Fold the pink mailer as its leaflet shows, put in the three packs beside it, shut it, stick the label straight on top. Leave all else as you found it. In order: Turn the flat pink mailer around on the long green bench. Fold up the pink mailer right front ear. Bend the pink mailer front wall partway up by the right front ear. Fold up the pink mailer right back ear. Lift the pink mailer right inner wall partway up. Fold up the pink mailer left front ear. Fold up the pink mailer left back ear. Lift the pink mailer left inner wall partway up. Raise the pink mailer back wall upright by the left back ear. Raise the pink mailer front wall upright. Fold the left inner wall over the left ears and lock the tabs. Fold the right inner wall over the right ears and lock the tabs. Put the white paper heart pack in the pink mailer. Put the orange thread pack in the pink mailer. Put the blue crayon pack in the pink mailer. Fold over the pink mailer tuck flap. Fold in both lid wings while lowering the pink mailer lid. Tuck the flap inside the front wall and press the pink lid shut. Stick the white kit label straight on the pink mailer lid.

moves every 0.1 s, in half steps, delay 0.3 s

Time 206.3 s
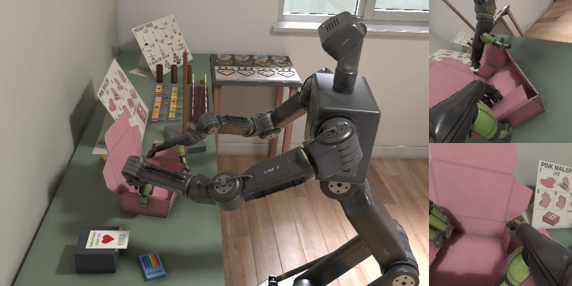C529 R465727608475590463411494545096t515463606i521630607m504630609r488631605l470624584e560707656 L452733563492599507489506401051t515484624i520418625m503416625r488422621l472422609e516680504

R501516501
R503518500499500499500
R503518500499500496500
R503518500t499501501i500499500
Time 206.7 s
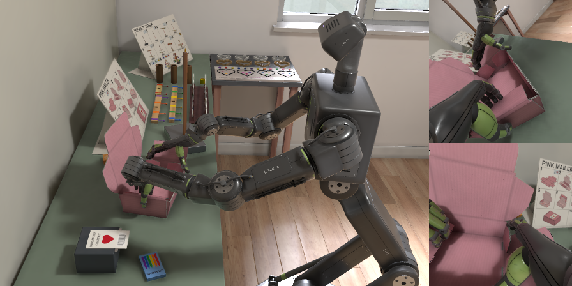C529 R464729608475590463411494545096t515463606i521630607m504630609r488631605l470624584e561708656 L452733563492599507489506401051t515484624i520418625m503416625r488422621l472422609e516680504

R503518497t498501501
Ri499497502
Rt497501501
hold
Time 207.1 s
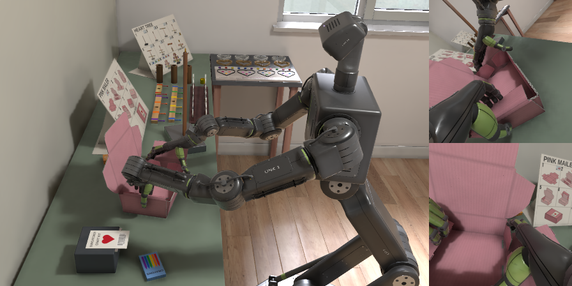C529 R465730608477589462410495544096t517463606i522632605m504630609r488631605l470624584e561708656 L452733563491599507489506401051t515484624i520418625m503416625r488422621l472422609e516680505

Ri498496503
Rt496501501 L504514496t500496500i500501500m501503500
Ri498495504 L503508497t500501500i500501500m500501500
Rt498504503m500499500r500498502l500499501 L504504499499500499500t500502500i500498500m500498500r500498500l500498500
R503516500t498505504m500498501r500494505l501496505 L503500500500500500500
Ri499496503 L503498500
R503514500
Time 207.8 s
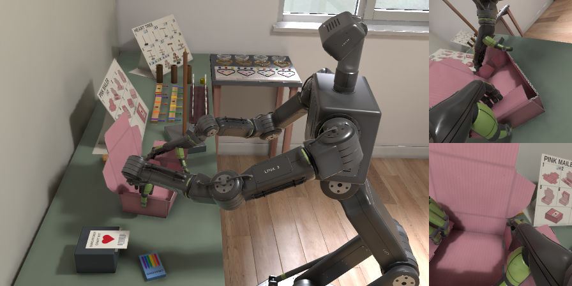C529 R465730608477589462410496544096t516463606i522631606m504630609r488630605l470624585e561708656 L452732563492599506489506401053t515486624i520418625m503416625r488422621l472422609e516680504

Lm500503500
R503512500
hold
hold
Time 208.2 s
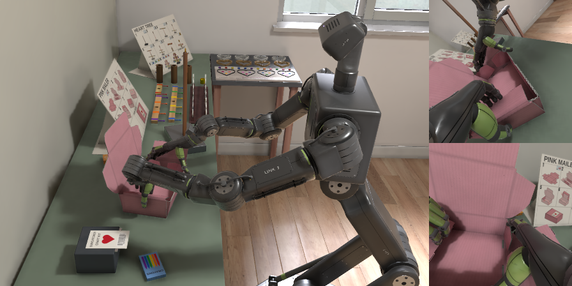C529 R465730608477590462410496544096t517464606i523631606m504628609r488625610l471620589e561708656 L452732563492599506489506401055t515486624i520416625m503415625r488420621l472420609e516680504

R506514500499502493500 Lm500503500
R510516499496502487500t498504503m500501500r500501499l500501499 Lt501499500
R516518496496500487500t499502501i498497502m500501499r500503497l499503497
R519518496498500489500t499499499i497496503m500502499r500505495l499504495 Lt501498500m501503500
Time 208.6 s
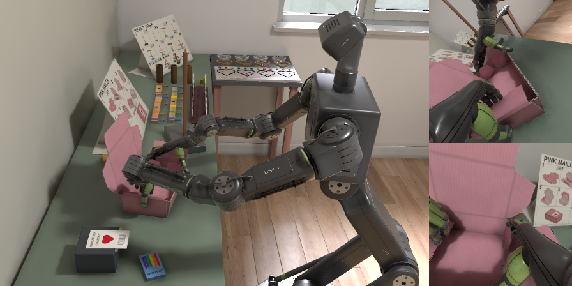C529 R465730608478590462411497545096t516464607i523632606m504628609r488625610l471620589e561708656 L452732563492599507489506401055t515487624i520416625m503416625r488420621l472420609e516680504

R520518495497500491500t499497498i496495504r500505496l499504495
R520520495499500496500t499497498i495492506
R514522498500500500500i494490507e511504506 Li500502500m500503500
R510522499501500501500i493488508
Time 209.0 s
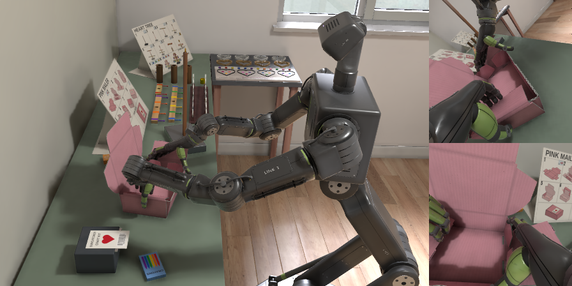C529 R468731607480590461411500545096t515464607i526637601m504631608r488630605l470624585e561708656 L452732563492599507489506401055t515487624i520416625m503417625r488420621l472420609e516680504

R506520500501500499500i493487509 Lt500497500m500504500
Ri492486509
Ri491485510 Lm500503499
Ri491485510 Lm500503499
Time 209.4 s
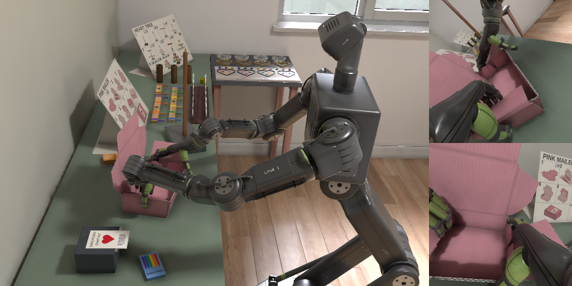C529 R468733607475589463411494544096t515463606i525635603m504631608r488631605l469625584e564709657 L452732563492599507489506401054t515487625i520418625m503417625r488420621l472420609e516680504

Ri491484510
Ri491483510
Ri492482510 Lt501497499
Ri492482511
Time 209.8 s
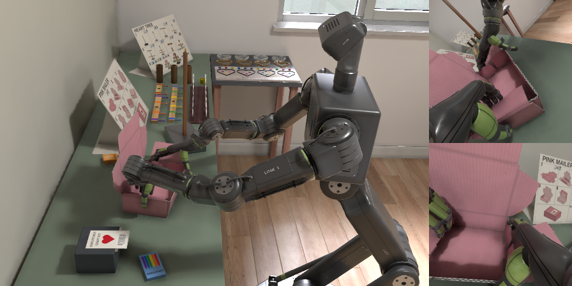C529 R468732607475589463411493544096t515463606i523634604m504630608r488631605l469625584e564709657 L452732563492599507489506401053t515486625i520418625m503418625r488420621l472420609e516680504

R508518500i492481511 Lt501496499
Ri492481511
Ri492480510
Ri492480510 Lt501496500
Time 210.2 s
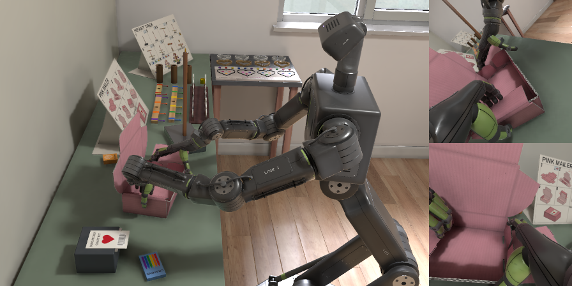C529 R468732607475589463411493544096t515463606i522633605m504630608r488631605l469625584e564709657 L452732563492599507489506401053t515486624i520418625m503418625r488420621l472420609e516680504

Ri492480510
Ri492480510
Ri492480510
hold
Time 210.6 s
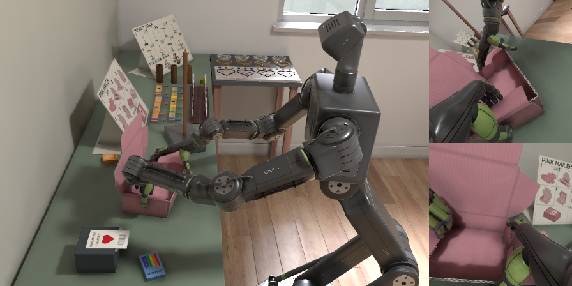C529 R468732607474589463411493544096t515463606i521631606m504630608r488631605l469625584e564709657 L452732563492599507489506401053t515486624i520418625m503418625r488420621l472420609e516680504

Ri493479510 Lt500496500
Lt500496501
hold
R509522497498504489500 L500496500m500502500
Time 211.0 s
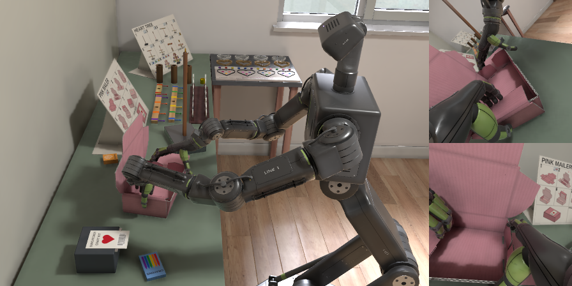C529 R468732607474589463411492544096t515463606i521631606m504630608r488631605l469625584e564709657 L452732563492599507489506401053t515486624i520418625m503418625r488420621l472420609e516680504

R507522493499508487500 L503492500t501495500
R506524492502510487500i493480510
R505524490503512486500 L503496500m501502500
R505524487505514487500t499501500
R503526486505516487500i494480510 L503498500t501496499
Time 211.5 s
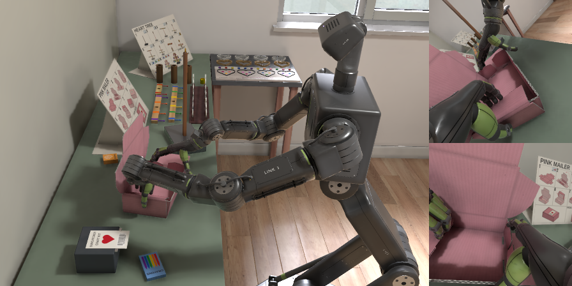C529 R468732607473590465412492547096t515463606i520630607m504630608r488631605l469625584e563710655 L452731563492599506489506401052t515486625i520418625m503418625r488420621l472420609e516680503

R502526487505518487500t501501500 L504498502m500501500
R502526487505518487500t503500501 L504498502t501496499
R502526487505518487500t504500501 L503498500500500500500
R503526489503518486500t504500501 L503498500m500500501
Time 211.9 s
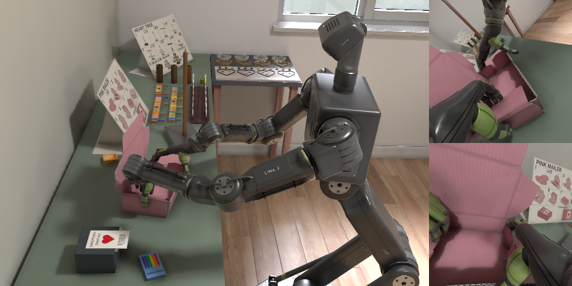C529 R467732605470592473417489555096t512464606i521629607m504630608r488631605l469625584e560711649 L452731562492599507489506401052t515486625i520418625m504419625r488420621l472420609e516680503

R502524490502516487500t504500500
R503522492502512487500
R504522493499510487500m500499500
Rt503500499 L503498503m500500499
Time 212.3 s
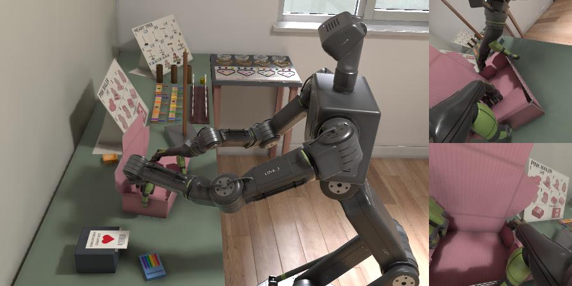C529 R466733603469594483425486564096t514464607i521630607m504631608r488631605l469625584e557711643 L453731562492599507489506401052t515485624i520418625m504419626r488420621l472420609e517680502

hold
Lm499499499
hold
Rt502501501m501498501 Lt502495499i500501500m500501500r500501500l500501500
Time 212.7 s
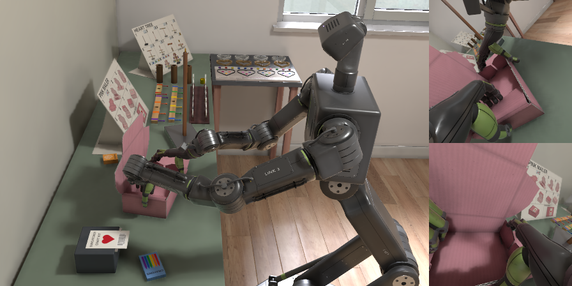C529 R465733602469594486427486566096t515463606i521630607m504631608r488631605l469625584e556711641 L453731562492599507489506401052t514486624i520418625m503418625r488420621l472420609e517680502

L501500501m500502500
Rt502502502 L501504501497502500500i501501500m501500500r500503500
L500506500494502500500t501489499i501505500m501502500
L499510501494502500500t502482498i500509500m501504500
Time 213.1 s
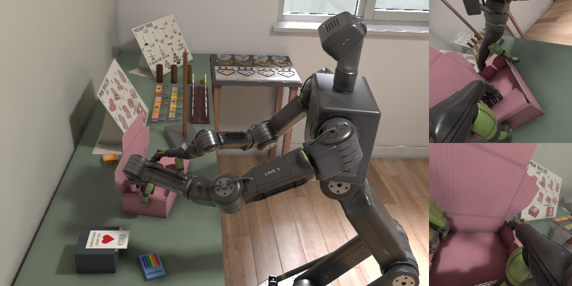C529 R465733603469594486427486566096t516463605i521630607m504631608r488631605l469625584e556711641 L453731562492599507489506401052t514486624i520418625m503418625r488420621l472420609e517680502

Rm501498501 L500512500494502500500t502478496i500511499m501506499
L500512500
Rt501501501i495481509m501497501 L500516500500502500500t502479496i500510498m500505499r500504500l501504500
L501520501i500509499m500504500
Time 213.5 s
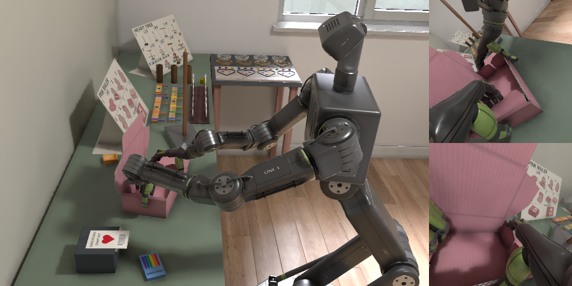C529 R465733602469594486427486566096t516464606i520630607m504631608r488631605l469625584e556711641 L452733562492600504488503401045t515482624i521422625m504421625r488423621l472421609e516679504

L501518499501502499500i500510499m500504500r500505500l500505500
Ri496481509 L503512500t502487498i500509499m500504500r500504500l500504500
L503512500501502499500t502488497i500508498m500504499r500504500l500504500
L501514499501504499500t502487497i500508498m500504500r500504500l500504500
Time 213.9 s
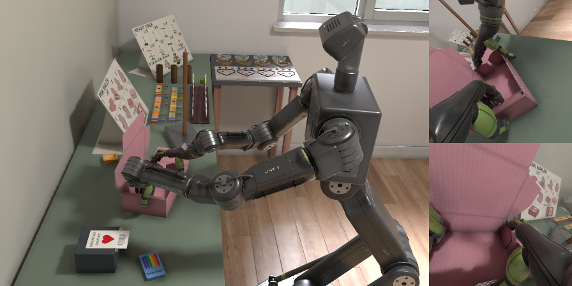C529 R465733602469594487427485567096t516464607i520629607m504629608r488631605l469625584e556711640 L452735560491600503487502401027t515470622i521430624m504426624r488426621l473424609e516680505

Rt501500500i497482509m500500501 L503514500t502487497m500504500r500504500l500504500
L501510501500504500500
L501510501499504499500i500506499m500503500r500503500l500502500
Rm500501500 L501510501496504498500i500507499m500503500l500502500
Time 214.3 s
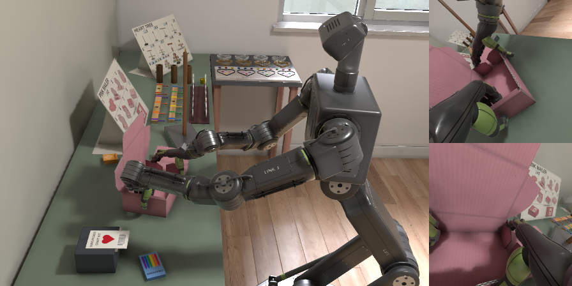C529 R465733602469594487427485567096t516464607i520629607m504629608r488631605l469625584e556711641 L452737559492600504485503401017t515465622i521436624m504431624r488431621l472429609e516680506

Rm500501499 L503512500496506498500t501490497i500508498r500502500l500503500
L501512499t501489497m500502500r500502500
Ri497483509 L501512499496504498500i500508498m500502500l500502500
Rt501500500 Lt500490497r500502500
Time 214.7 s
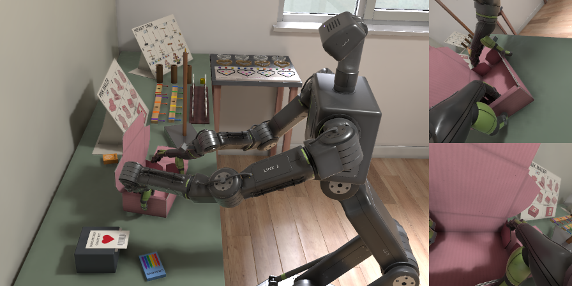C529 R466733602469594487427485567096t516464606i521629607m504630609r488631605l469625584e556711640 L452737558492600503483502402012t516463622i521437624m504435624r488435621l472432609e515679508

Rt500500499 L501512501i499509498m500502499l500502500
Rt500500499 Lt500490497m500502499r500502500
Rt499500500
Rt500500501 Li500507498m500501500
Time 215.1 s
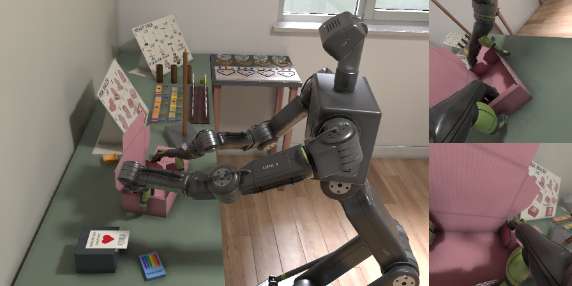C529 R466733602469594487427485567096t516464606i521629607m504630608r488631605l469625584e556711640 L451737558493600502481501402009t516462621i521438624m504436624r488437621l472435609e515678510

hold
L501508501t500490497m500501500l500501500
Ri497483508
Li500508498m500502500r500501500
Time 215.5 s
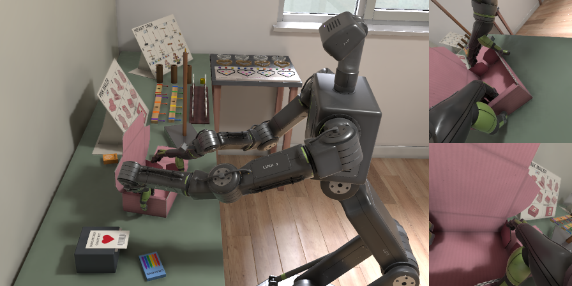C529 R466733602469594487427486567096t515464606i521629607m504630608r488631605l469625584e556711640 L451738558493600502481501402007t516461622i520439624m504438623r488438621l472436609e515678510

Ri497484508 Lt500489497
hold
Lm500502499r500502500l500501500
R504520502495500491500
R504512502496500493500t501501500 Li500508497
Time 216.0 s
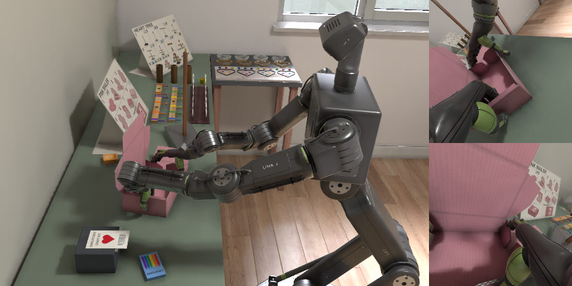C529 R466733602469594487427486567096t515464606i521629607m504630608r488631605l469625584e556711640 L451738558493600502481501402007t515461622i521440624m504439624r488439621l472437609e515678510

R506500503497500494500 L503510503m500502499r500502499
R508478500497500497500 Lt500488496i500508497m500503499l501501500
R510458499499500499500i497488507 Lr500502499
R511442495500492500500t500499500i500502500e485484511
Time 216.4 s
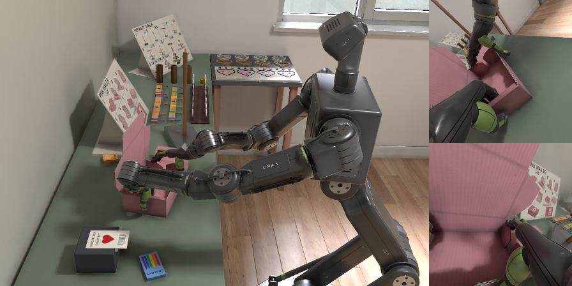C529 R466733602469594487427485567096t515464606i521628608m504630608r488631605l469625584e556711641 L451738558493600502481500402006t515461622i521440624m504439623r488440621l472438609e515678510

R512440489501484501500i502513494e485482519
R507456488504476504500t499499500i503513492
R503470486507472504500i502509494
R502478485507468504500
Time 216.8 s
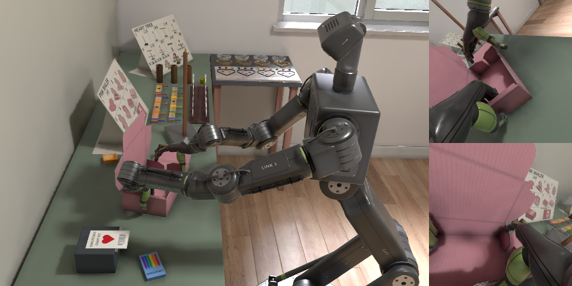C529 R467724602469594486425484564096t516464606i518618614m504630608r488631605l469625584e554708643 L451738559493600502480501402004t515460622i521441623m504440623r487440621l473439609e515678510

R502480482506468503500
R502480482506468503500
R502480482505468506500
R502484487504474504500
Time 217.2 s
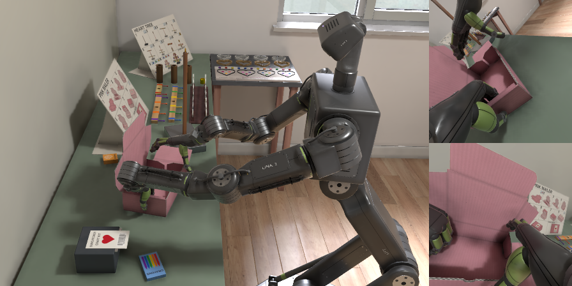C529 R468718598469594484413479545096t515463606i521629607m504630608r488631605l469625584e553706647 L451738559493600502480501402004t515460622i521441623m504440623r487440621l473439609e515678510

R502488490503482503500
R500492494501490501500 Lt500490497i499507498m500503499r501502499
hold
hold
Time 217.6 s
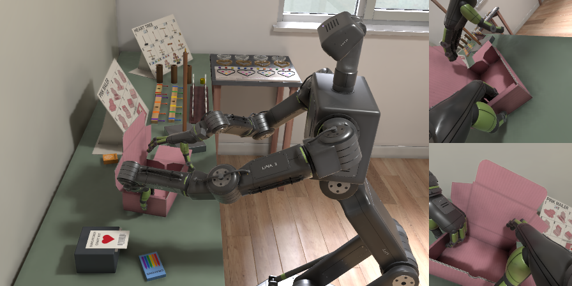C529 R468714594471594481406476526096t515463606i521629607m504630608r488631605l469625584e553704651 L451738559493600502480501402004t515460622i521441623m504440623r487440621l473439609e515678510

hold
R512500481502500493500
R524502458503500486500
R533502436503500480500e471492451
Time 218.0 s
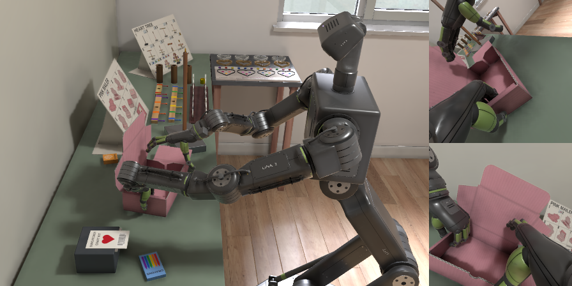C529 R468714594471594481406475523096t515463606i521629607m504630608r488631605l469625584e552704651 L451738559493600502480501402004t515460622i520441624m504440623r488440621l473439609e515678510

R541504424505500476500 Lt500489496i500508498m500504498l500501500
R542504419505498473500
R544504421505498473500
R542504422507498475500e467478435
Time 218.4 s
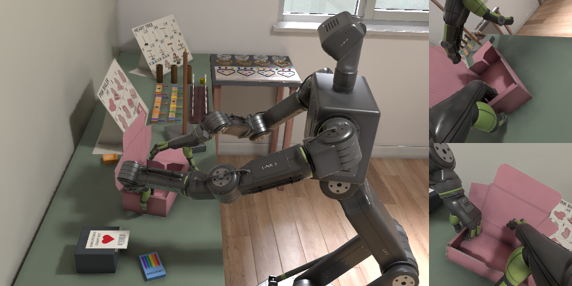C529 R475715582484597483403488522096t515463606i521629607m504630608r488631605l469625584e547703641 L451738559493600502480501402004t515460622i520441624m504440623r488440621l473439609e515678510

R538508426505496476500e460462455
R518520443503486483500e468462478
R499534460502478490500e485480490
R494540479500480494500
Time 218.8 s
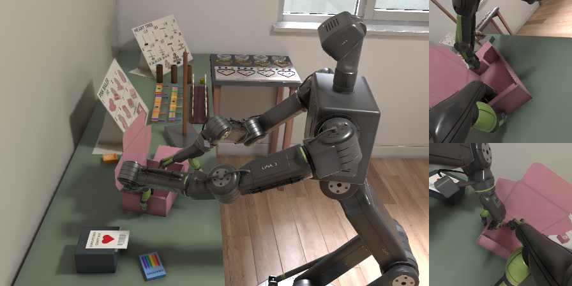C529 R484717565503599487402506520096t515463606i521629607m504630608r488631605l469625584e540698628 L451738559493600502480501402004t515460622i520441624m504440623r488440621l473440609e515678510

R495536491499488499500
R499526499
R501516501
R504514502
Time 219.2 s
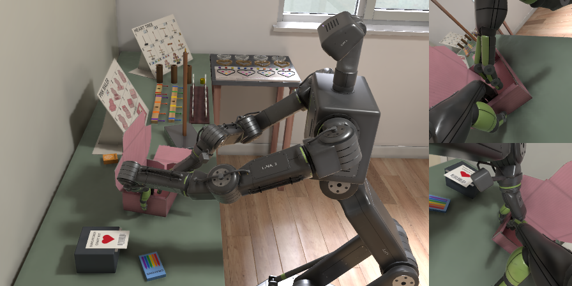C529 R483725559510599489401511508096t515463606i521629607m504630608r488631605l469625584e539697627 L451738559493600502480501402004t515460622i520441624m504440623r488440621l473440609e515678510

R503516503501500499500i501499501
R503520503
R503522503
R503524503i501496504 Lm501505498r500502499
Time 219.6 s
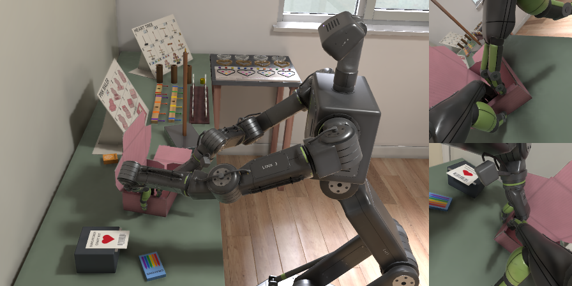C529 R483727558507599489401508507096t515463606i520632605m504630608r488631605l469625584e540698627 L451738559493600502480501402004t514460622i520441624m504440623r488440621l473440609e515678510

R503526503
Ri500492506
Ri498490508 Lt501492497i500506498m500504498
Ri496489508 L503506500t500497499i500502499m500501499r500501500
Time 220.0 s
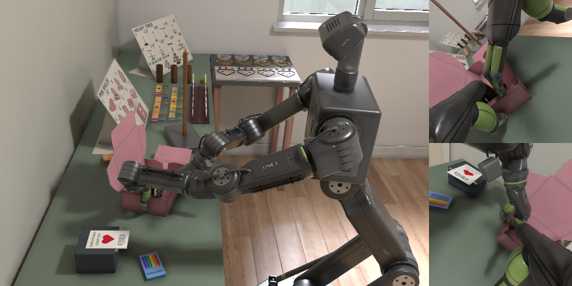C529 R483729558505599489400506506096t515463606i524636602m504630608r488631605l469625584e541699627 L451738559493600502480501402004t514460622i520441624m505440623r488440621l473440609e515678510

Ri496488509 L503504503499502499500t500501500i500499500m500499500r500499500l500499500
Ri495486510 L503502506t500503500i500496500m500496500r500496500l500496500
Ri495485510 L502500511499502501500t500505500i500495500m500494500r500494500l500494500
R507514507i495484510 L501498513499502501500t500512501i500490501m500489502r500491501l500491500
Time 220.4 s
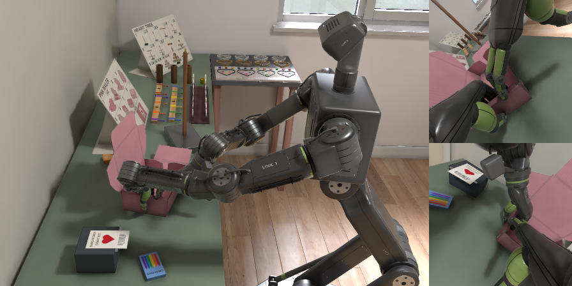C529 R483729558505599489400506506096t515463606i524636603m504630608r488631605l469625584e541699627 L451738559493600502480501402006t514462623i520441624m504440623r488440621l473440609e515677511

R507514507i495483510 L501496513500504500500t500514501i500489501m500490502l500491500
R505506506 L501494510t500511501m500496502
R503488503 L503494506t501504501i501499501r500498500
R503476503499502496500i494496502m504501500 L504494502
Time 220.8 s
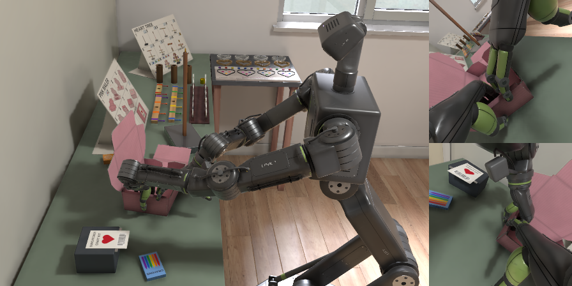C529 R483730558507599489401508507096t515463606i523624611m501630608r488631605l469625584e541699627 L451738562494600502477500403031t514475624i520429625m504429625r488431621l473429609e514676514

R503462503500504497500i494499501 Li500503500
R507450504499510499500i495502499m505503499
R512444507499516499500i495504498m506502500e483480494
R515450508500516500500i496505497m507501500e480474499
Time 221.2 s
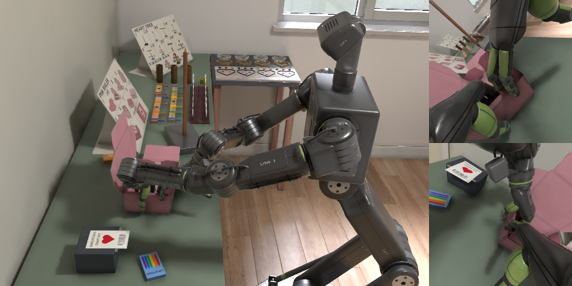C529 R483726559509599489401510509096t515463606i521621613m501630608r487631605l469625584e539698627 L451737562494600502477500403033t516478625i521429626m504430625r488430621l473427609e514676514

R512458507501514501500i496507495e480470505 Lt499499499
R508476506i496507494m504498500e487480504
R504492504i502505496m499499500 Lt499499500
Ri503503498m498498501 Lt500498500
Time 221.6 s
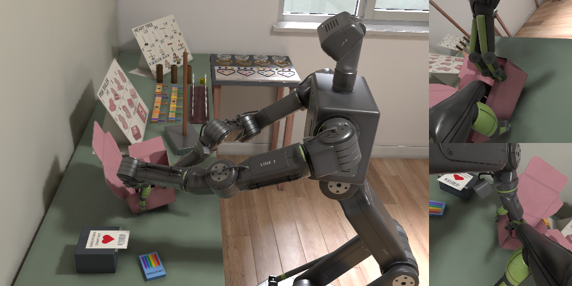C529 R486716560508599488402510520096t515463606i518625610m507632608r488631605l469625584e536693626 L451737562494600502477500403033t515478625i521428626m504430625r488429621l473427609e514676514

Rm498498501 Li501503500
Lt500497500
Rm499500500
Li500503499
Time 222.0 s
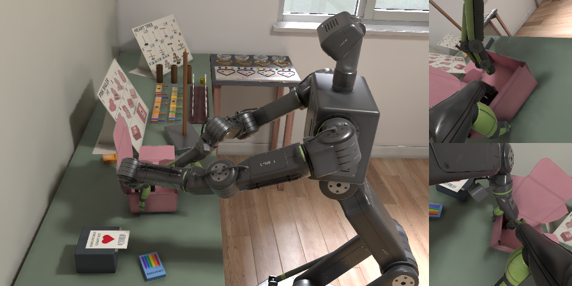C529 R486715560508599488403510521096t515463606i520630607m505631608r488631605l469625584e535692627 L451738562493600502477500403034t515478625i521428626m504430625r488429621l473427609e514676514

L507496499t500496499
hold
Li499503499
R503496503
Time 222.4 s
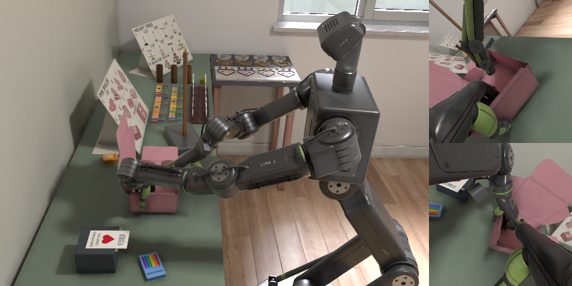C529 R486715560508599488403510521096t515463606i521630607m504631608r488631605l469625584e535692627 L451737562493600502477500403033t515478625i522429626m504430625r488429621l473427609e514677513

Li499504499
R504498507497502503500
R506500521496506507500e502496534
R510502540493510512500e507498557 Lt501496500
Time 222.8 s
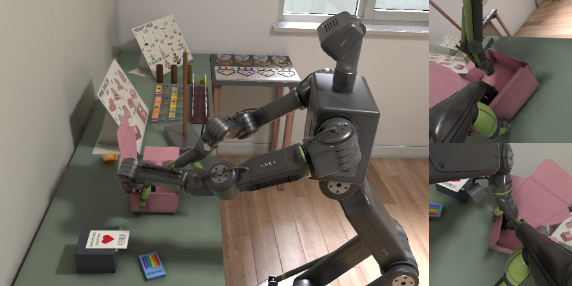C529 R486715561508599488403510521096t515463606i521630607m504631608r488631605l469625584e535692627 L452738562493600502477500403032t514477624i521429625m504430625r488429621l473427609e514677513

R512502557488514517500e520514569
R511508564485518519500e536528571
R502512567484520518500 Lt501496499
R491518563483520514500 L504498496500502500500i500504500
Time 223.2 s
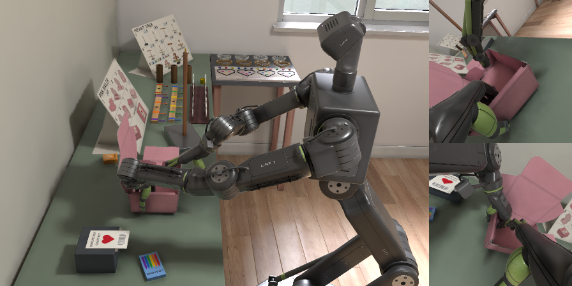C529 R487715568498598482404503527096t515463606i521630607m504631608r488631605l469625584e538693637 L451738562493600502477500403032t515477625i521429625m504430625r488429621l473427609e514677513

R478528562481520512500e549532550 L507500488500504500500
R471530554481518509500e545530537 L511498479500508500500t501497499
R476524542486514505500 L515500472500510500500
R485514525490510504500 L517500468500512500500
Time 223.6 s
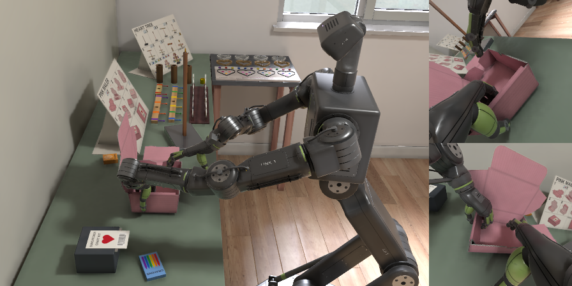C529 R485720581483594471409496541096t515463606i521630607m504631608r488631605l469625584e548700650 L452738561494600502476500403031t515476624i521430626m504430625r488429621l473427609e514677513

R494506511 L518500464500512500500
L518500464500512500500
R503498500 L517500465500512500500t500497500e504498477
L517500465500512500500i501502499e502496479
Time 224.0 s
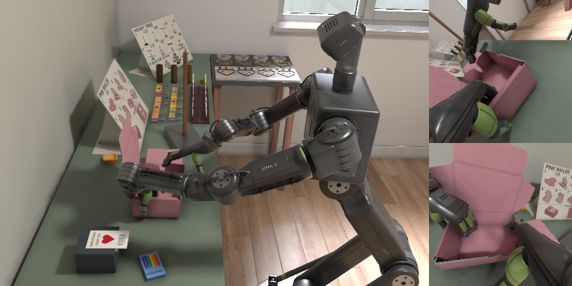C529 R481723587478591465412497548096t515463606i521630607m504631608r488631605l469625584e553703654 L455738554494600502468500405031t516476624i521430626m504430625r488429621l473427609e515679507

L517500465500512500500t499498500e503498480
L515502469500512500500
L512500478500510500500
L510498485500506500500
